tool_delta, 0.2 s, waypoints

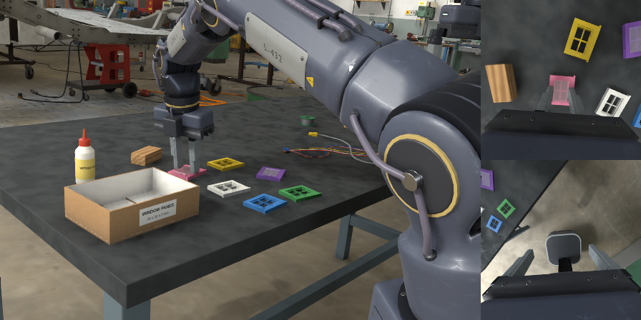R 367 90 778, 0 100 0, 100 0 6, 110. L -85 307 941, 9 98 16, 87 0 -50, 29. Camera 328, 2 29 96, 100 -8 0

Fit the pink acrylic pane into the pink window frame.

R500500500500500500500 L500500500500500500508
